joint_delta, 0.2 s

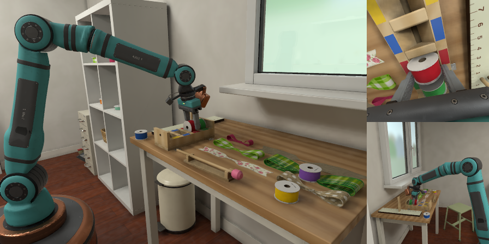R joints 28 11 102 4 59 -25, 698 -323 64, 16 -2 -99, 8 100 0, 57. Base. Camera 46 -1119 354, 58 77 -26, 79 -61 -4

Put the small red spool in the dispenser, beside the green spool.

R500500503500496499498 B500500500
